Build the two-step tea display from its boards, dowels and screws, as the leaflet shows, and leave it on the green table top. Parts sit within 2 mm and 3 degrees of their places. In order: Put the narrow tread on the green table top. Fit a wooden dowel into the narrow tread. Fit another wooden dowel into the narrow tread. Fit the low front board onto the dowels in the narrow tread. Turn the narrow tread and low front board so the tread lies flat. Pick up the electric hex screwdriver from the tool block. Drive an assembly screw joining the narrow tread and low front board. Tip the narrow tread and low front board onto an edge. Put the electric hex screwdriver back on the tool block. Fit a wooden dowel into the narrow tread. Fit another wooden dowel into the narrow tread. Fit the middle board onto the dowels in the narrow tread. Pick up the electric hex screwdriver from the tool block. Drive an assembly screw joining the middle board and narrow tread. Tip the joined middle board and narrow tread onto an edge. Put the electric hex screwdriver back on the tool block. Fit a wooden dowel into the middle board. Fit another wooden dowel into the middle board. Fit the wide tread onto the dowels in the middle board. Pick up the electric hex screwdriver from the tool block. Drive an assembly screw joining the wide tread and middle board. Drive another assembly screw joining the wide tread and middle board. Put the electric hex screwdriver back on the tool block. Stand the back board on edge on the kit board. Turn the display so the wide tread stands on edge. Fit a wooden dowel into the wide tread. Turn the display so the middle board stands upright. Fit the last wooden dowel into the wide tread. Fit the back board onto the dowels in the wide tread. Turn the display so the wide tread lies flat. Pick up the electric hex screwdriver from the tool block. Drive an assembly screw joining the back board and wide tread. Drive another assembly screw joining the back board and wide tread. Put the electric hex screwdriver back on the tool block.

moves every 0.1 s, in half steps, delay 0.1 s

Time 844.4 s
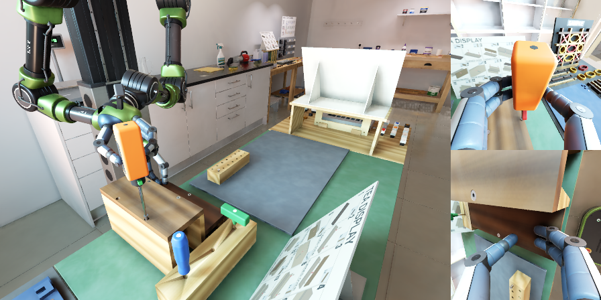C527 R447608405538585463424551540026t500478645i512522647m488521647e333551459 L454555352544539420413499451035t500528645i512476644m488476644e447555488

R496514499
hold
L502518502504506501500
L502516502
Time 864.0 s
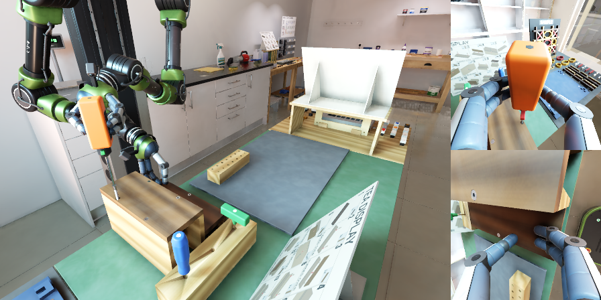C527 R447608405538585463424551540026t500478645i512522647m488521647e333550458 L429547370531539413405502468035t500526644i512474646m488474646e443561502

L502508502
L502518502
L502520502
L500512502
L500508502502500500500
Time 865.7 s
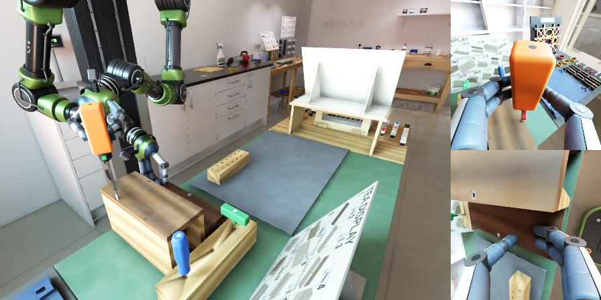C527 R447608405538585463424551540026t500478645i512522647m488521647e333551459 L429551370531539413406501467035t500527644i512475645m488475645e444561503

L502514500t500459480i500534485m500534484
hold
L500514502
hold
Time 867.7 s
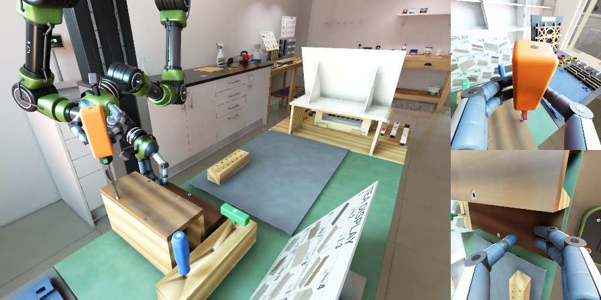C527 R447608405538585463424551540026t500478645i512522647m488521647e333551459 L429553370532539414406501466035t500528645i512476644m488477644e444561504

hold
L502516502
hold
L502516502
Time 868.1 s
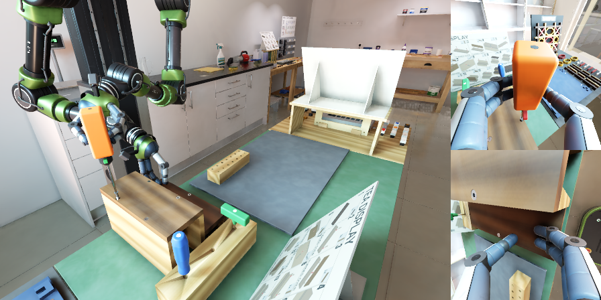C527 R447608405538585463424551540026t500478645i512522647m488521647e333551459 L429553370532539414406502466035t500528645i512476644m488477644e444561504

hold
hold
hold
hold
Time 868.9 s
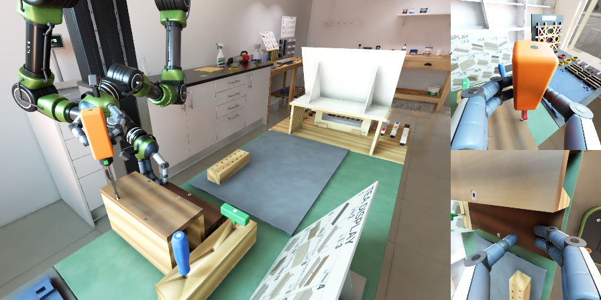C527 R447608405538585463424551540026t500478645i512522647m488521647e333551459 L429554370532539414406502466035t500528645i512476644m488477644e444561504

hold
Lt500457477
hold
hold
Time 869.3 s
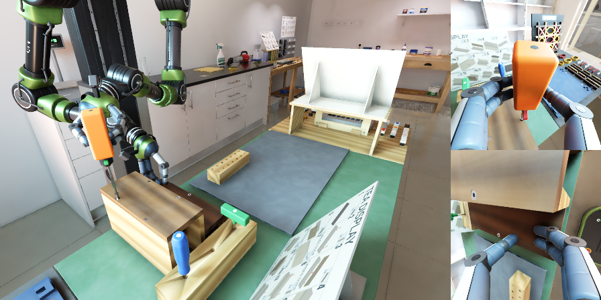C527 R447608405538585463424551540026t500478645i512522647m488521647e333551459 L429554370532539414406502465035t500528645i512476644m488477644e444561504

hold
hold
hold
hold
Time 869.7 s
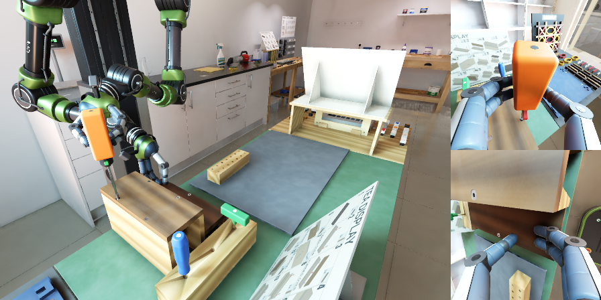C527 R447608405538585463424551540026t500478645i512522647m488521647e333551458 L429554370532539414406502465035t500528645i512476644m488477644e444561504

hold
hold
hold
Lt500457476m500531487
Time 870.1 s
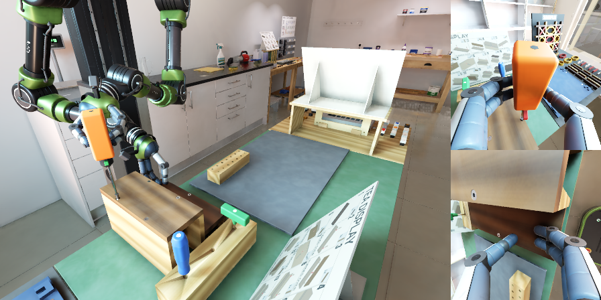C527 R447608405538585463424551540026t500478645i512522647m488521647e333551458 L429554370532539414406502465035t500528645i512476644m488477644e444561504

hold
hold
hold
hold
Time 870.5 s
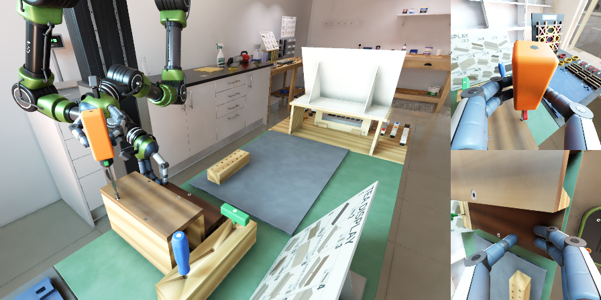C527 R447608405538585463424551540026t500478645i512522647m488521647e333551458 L429555370532540414406502465035t500528645i512476644m488477644e444561504

hold
hold
hold
L504506503502504502500
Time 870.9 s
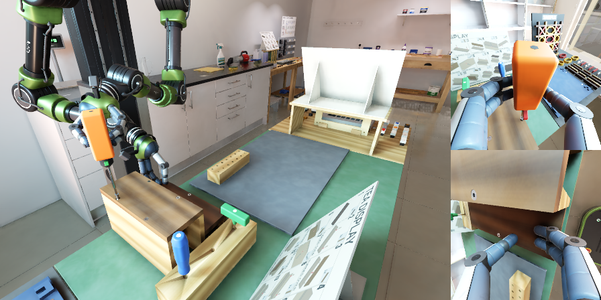C527 R447608405538585463424551540026t500478645i512522647m488521647e333551458 L429555370532540414406502465035t500528645i512476644m488477644e444561504

L506506503
hold
L504508503502506500500
hold
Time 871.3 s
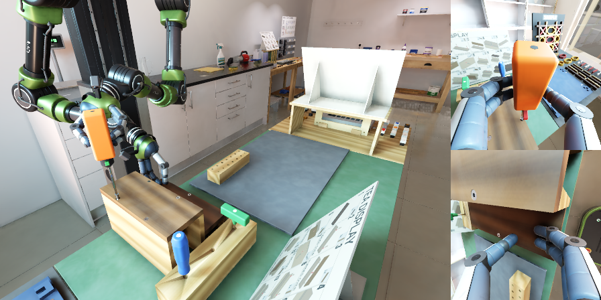C527 R447608405538585463424551540026t500478645i512522647m488521647e333551458 L430555370532540414406500465035t500528645i512476644m488477644e444561504

L502510502t500456475i500531488
hold
hold
L500512502
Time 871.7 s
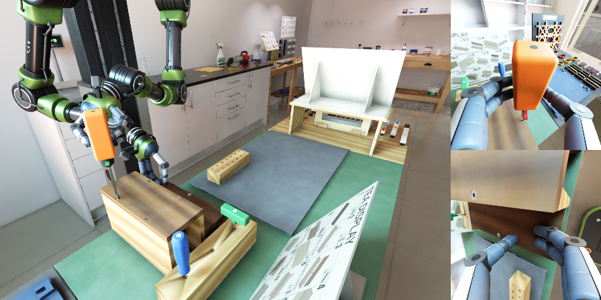C527 R447608405538585463424551540026t500478645i512522647m488521647e333551459 L430555370532540414406500465035t500528645i512476644m488477644e444561504

Rm500530502
hold
L500514502
Rm500531503
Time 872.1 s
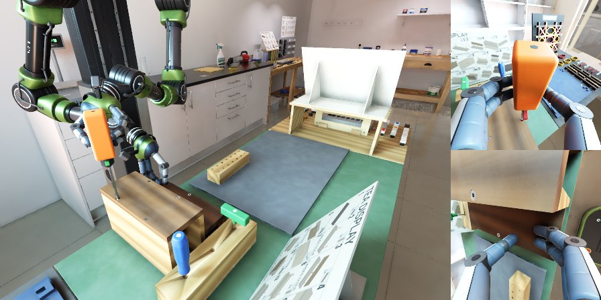C527 R447608405538585463424551540026t500478645i512522647m488521646e333551459 L430555370532539414406500465035t500528645i512476644m488476644e444561504

hold
L502514502
L502516502m500530488
hold
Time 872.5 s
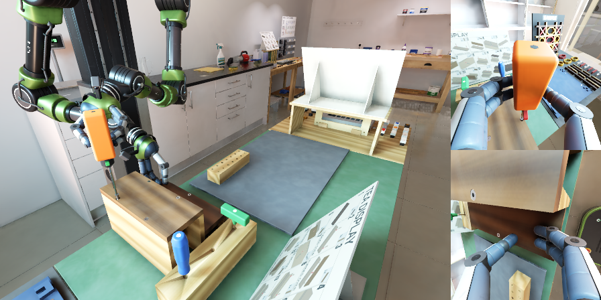C527 R447608405538585463424551540026t500478645i512522647m488521646e333551459 L430555370532539414406500465035t500528645i512476644m488477644e444561504

L500516502
hold
Rm500531504 L500516502
hold
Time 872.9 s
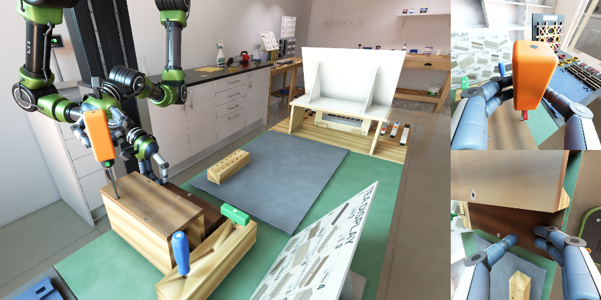C527 R447608405538585463424551540026t500478645i512522647m488521646e333551459 L430555370532539414406500465035t500528645i512476644m488476644e444561505

L500516502
L500516502
L500518502
hold
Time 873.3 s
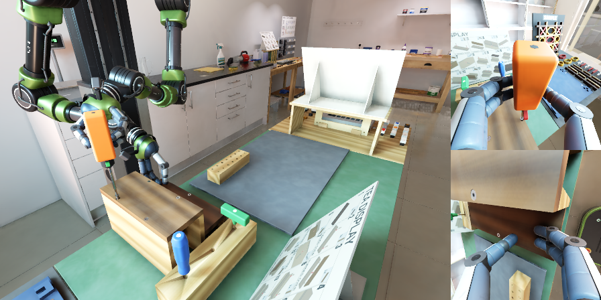C527 R447608405538585463424551540026t500478645i512522647m488521646e333551459 L430555370532539414406500465035t500528645i512476644m488476644e444561505

hold
L502518502
hold
Rm500532504 L502518502
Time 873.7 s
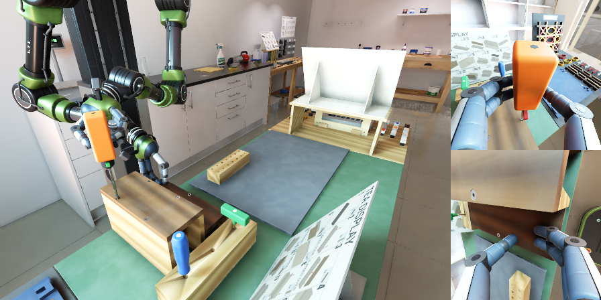C527 R447608405538585463424551540026t500478645i512522647m488521646e333551459 L430556370532539414406500465035t500528645i512476644m488477644e444561505

L500518502
hold
hold
Rm500532503 Lt500456474i500531489m500530489
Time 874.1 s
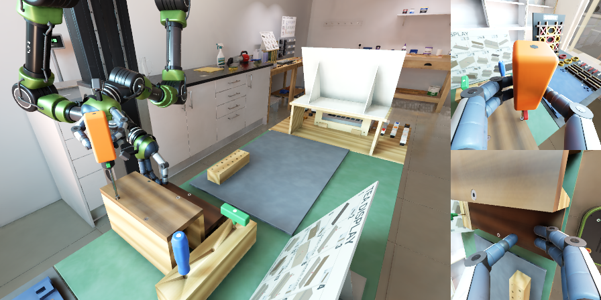C527 R447608405538585463424551540026t500478645i512522647m488521647e333551459 L430556370532539414406500465035t500528645i512476644m488477644e444561505

hold
hold
hold
hold
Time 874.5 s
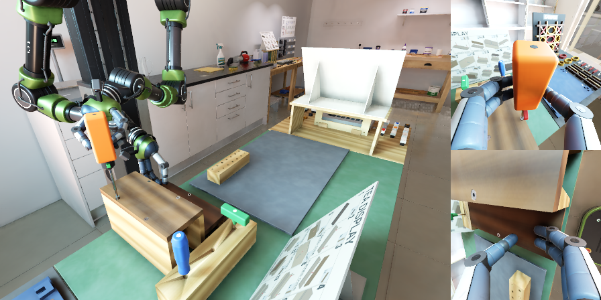C527 R447608405538585463424551540026t500478645i512522647m488521647e333551459 L430556370532539414406500465035t500528645i512475644m488476644e444561505

hold
hold
hold
hold
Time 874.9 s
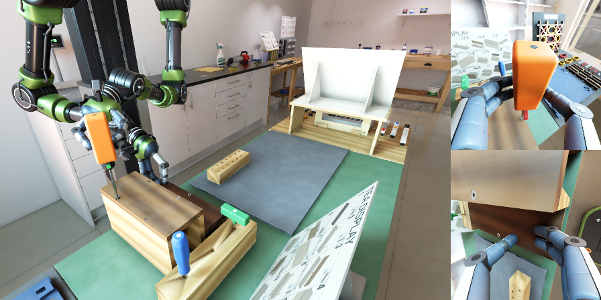C527 R447608405538585463424551540026t500478645i512522647m488521647e333551459 L430557370533539414407500465035t500528645i512475644m488476644e444561505

hold
hold
hold
hold
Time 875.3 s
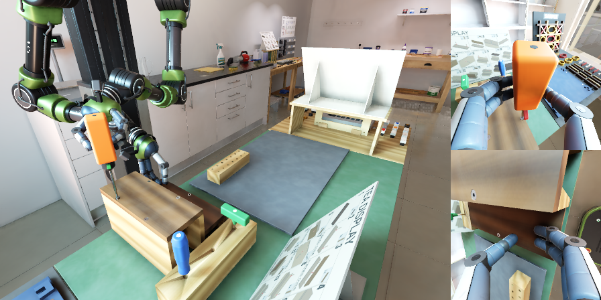C527 R447608405538585463424551540026t500478645i512522647m488521647e333551459 L430557370533540414407500465035t500528645i512475645m488476644e444561505

hold
hold
Rm500532502 Lt500456473
hold
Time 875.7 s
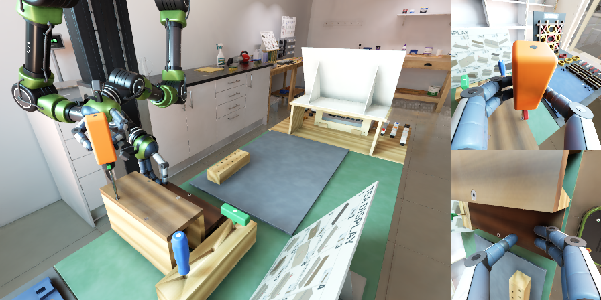C527 R447608405538585463424551540026t500478645i512522647m488521647e333551459 L430557370532540414406500465035t500528645i512475645m488476644e444561505

hold
hold
Rm500532503
hold
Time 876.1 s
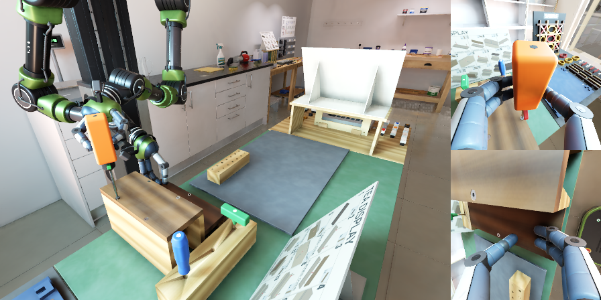C527 R447608405538585463424551540026t500478645i512522647m488521646e333551458 L430557370533540414407500465035t500528645i512475645m488476644e444561505

hold
hold
hold
hold
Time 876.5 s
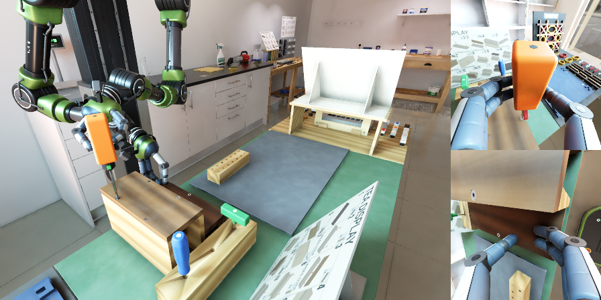C527 R447608405538585463424551540026t500478645i512522647m488521646e333551458 L430557370533540414406500465035t500528645i512475645m488476644e444561505

hold
L500508502
hold
L500510502
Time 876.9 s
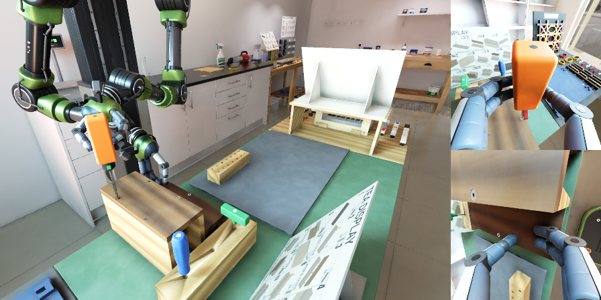C527 R447608405538585463424551540026t500478645i512522647m488521646e333551458 L430557370533540414407500465035t500528645i512475645m488476644e444561505

Lt500456472i500531490m500529490
L499512504502508500500
hold
hold
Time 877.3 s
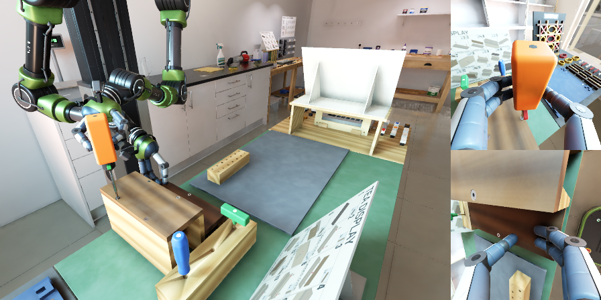C527 R447608405538585463424551540026t500478645i512522647m488521646e333551458 L430557370532539414406500465035t500527645i512475645m488476645e444561505

L500514502
hold
hold
L500516502i500532489m500531489
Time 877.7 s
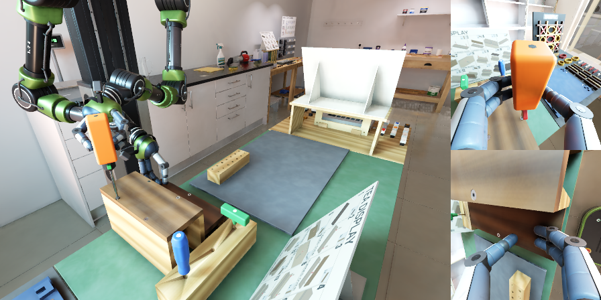C527 R447608405538585463424551540026t500478645i512522647m488521646e333551459 L430557370532539414406500465035t500527644i512474645m488475645e444562505

hold
Rm500532504 L500516502
L500518502
hold
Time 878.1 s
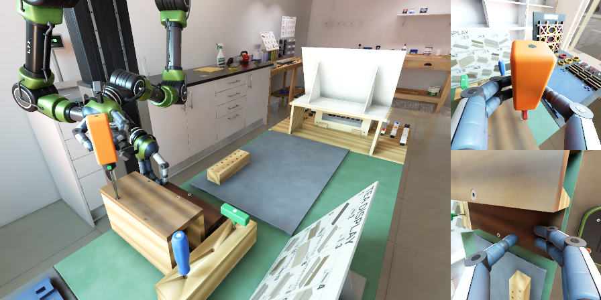C527 R447608405538585463424551540026t500478645i512522647m488521646e333551459 L430557370532539414406499465035t500527644i512474645m488475645e444562505

L500518502
Rm500532503
L500518502
L500520502
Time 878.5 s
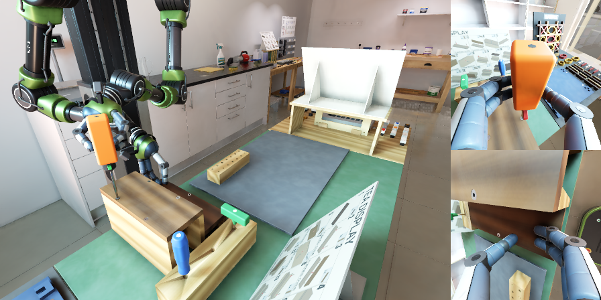C527 R447608405538585463424551540026t500478645i512522647m488521647e333551459 L430558370533539414407499464035t500527644i512474645m488475645e444562506

hold
hold
hold
hold
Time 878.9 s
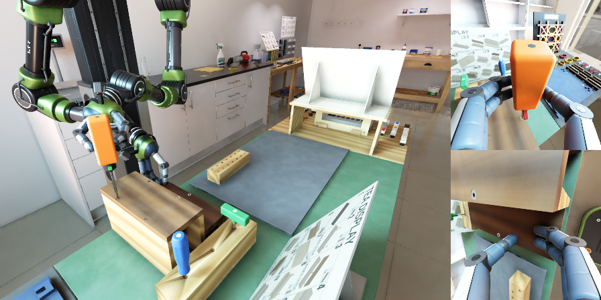C527 R447608405538585463424551540026t500478645i512522647m488521647e333551459 L430558371533539414407499464035t500527644i512474645m488475645e444562506

hold
hold
L498516502
hold
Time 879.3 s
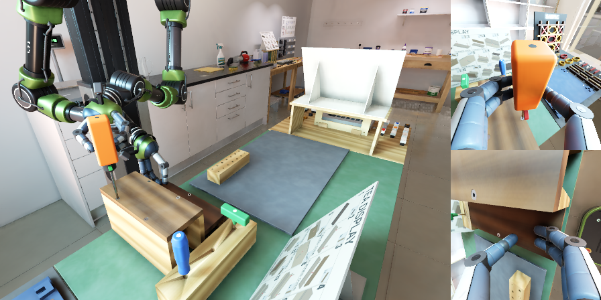C527 R447608405538585463424551540026t500478645i512522647m488521647e333551459 L431558370533539414407499464035t500528644i512474645m488476645e444562506

hold
hold
L500512502502494500500
L500508502500480500500
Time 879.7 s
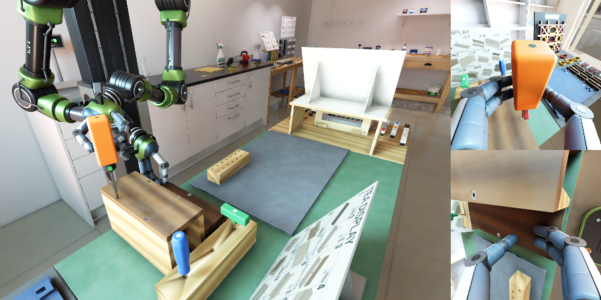C527 R447608405538585463424551540026t500478645i512522647m488521647e333551459 L431558370534539414407499463035t500528644i512474645m488476645e444562506

L498502502500476500500
L496498501500482500500
L498496500i500535487m500534487
Lt500460475i500537485m500536485
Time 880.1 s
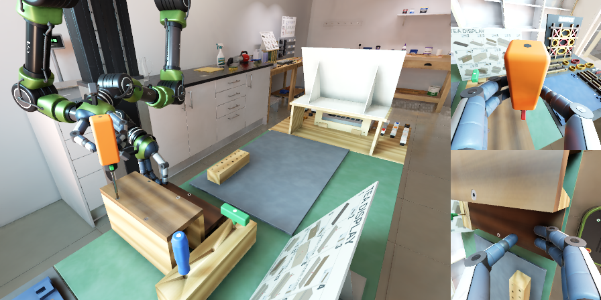C527 R447608405538585463424551540026t500478645i512522647m488521647e333551459 L430558371547538420414499449035t500524642i512472647m488473647e442561504

hold
hold
hold
hold
R496488499m500532502 L500474502
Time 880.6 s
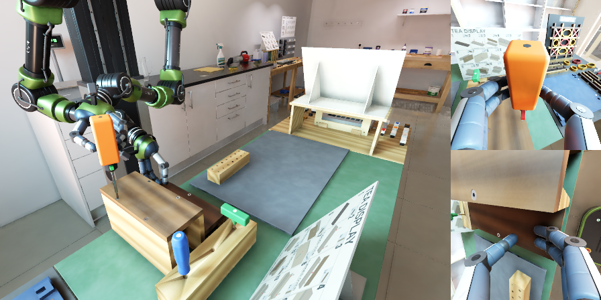C527 R447608405538585463424551540026t500478645i512522647m488521647e332550458 L431558371547539421414500449035t500524642i512472647m488473647e441561504

R497462504498500502500 L506454501
R509458534492492501500 L534438487498500500500
R526468569486484500500m500516500 L568452476500496500500t500461477i500539484m500537484
R539486599480478499500m500489500 L597464462500494500500
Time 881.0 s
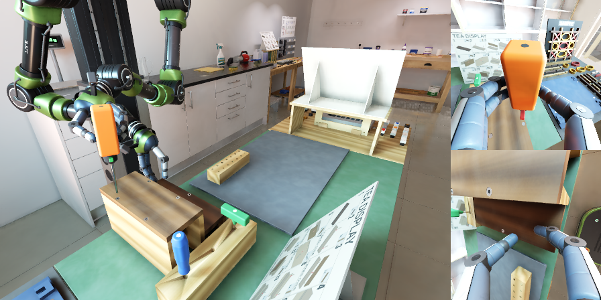C527 R448602408538584462423552537040t500478645i512522647m488549649e331550457 L434551369547538421414499449034t500523642i512471647m488472647e441560502

R546502610476474498500m500474499 L612476456502492498500
R549514617474470498500m500474498 L618484453502490498500
R547522616474468498500m500483497 L620490454500488498500
R545530614474466498500m500492498 L620500456500488500500t500462478i500539483m500538483
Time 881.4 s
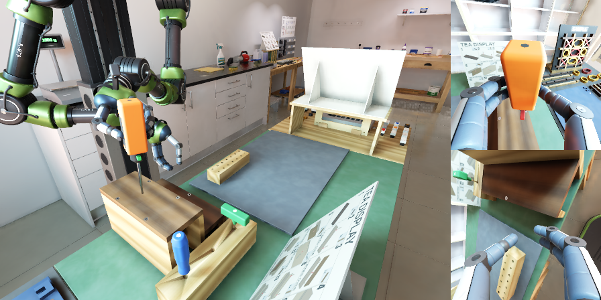C527 R456603427545578457419556516029t500478645i512522647m488527648e334552431 L454547360551539424417501444034t500523642i512471647m488472647e445558494

R540536609472466498500 L616508457500488500500
R535544599472466498500 L610526458500488498500
R529550585472466498500m500499500 L603544461500488498500
R524558568474466500500 L590570465500488498500
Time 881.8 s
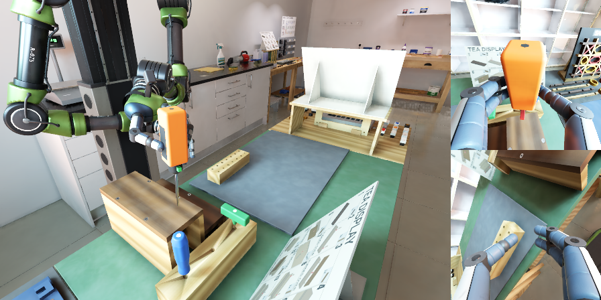C527 R464609446556569454419558489027t500478645i512522647m488522647e349557422 L475550352557539428421501438034t500523642i512471647m488472647e451554486

R518558553476468500500 L575588471500488500500
R509542532484478500500 L552608480500490500500
R504520517492488501500 L534610489500492498500
L514580498500494498500t500463479
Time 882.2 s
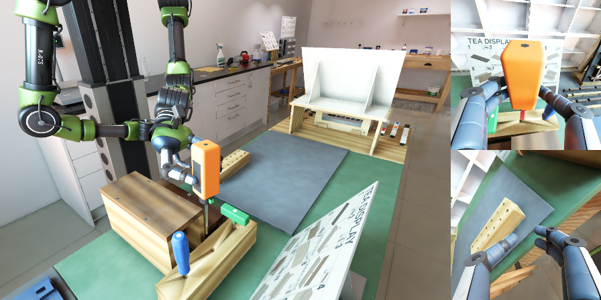C527 R467618454564562455423555467026t500478645i512522647m488521647e356560423 L489566346562539432426501433034t500523642i512471647m488472647e455551482

L504538503
hold
hold
hold
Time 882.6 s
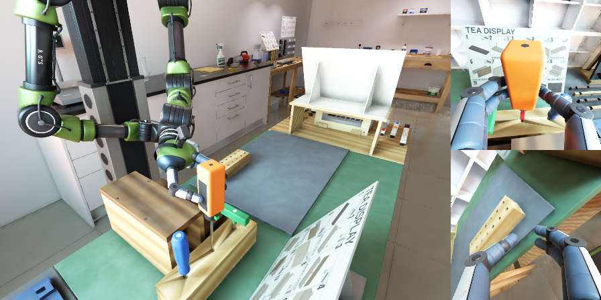C527 R467619454564562455423555466026t500478645i512522647m488521647e356560423 L490574346564539434427502431034t500523642i512471647m488472647e455551481

R500500502
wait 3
L499496504t500463480i500540482m500539482
L499494504
hold
hold
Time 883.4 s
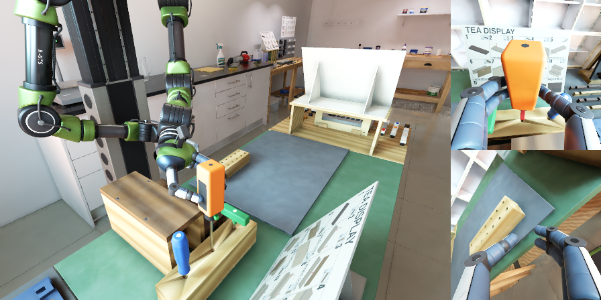C527 R467619454564563455423555467026t500478645i512522647m488521647e356560423 L490574346564539434427502431034t500523642i512471647m488472647e455551481

L497496504
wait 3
L497508504503500496500t500463481
L495516503503500494500
L495522503503500494500
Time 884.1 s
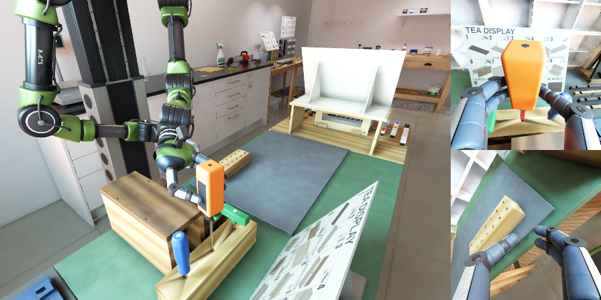C527 R467619454564563455423555467026t500478645i512522647m488521647e356560423 L490575346564539434427504431034t500524642i512471647m488472647e455551481

L497518504
L497518504
L499514504
L499510504
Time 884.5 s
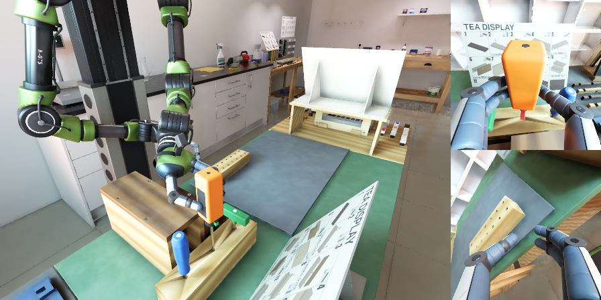C527 R467619454564563455423555467026t500478645i512522647m488521647e356560423 L489580346565538434427506431035t500524642i512472647m488472647e455551480

hold
hold
hold
L498508502t500463482
L500518502
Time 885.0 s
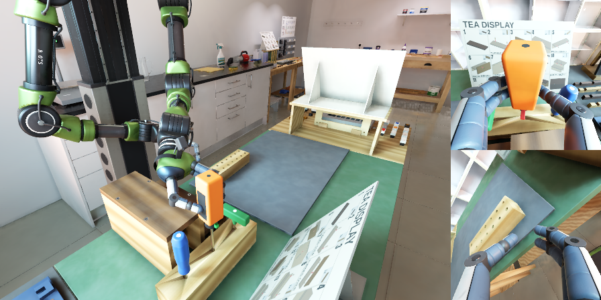C527 R467619454564563455423555467026t500478645i512522647m488521647e356560423 L489580346565538434427505431035t500524642i512472647m488472647e455550480

L499526504
L499528504
L499532504
L499534504
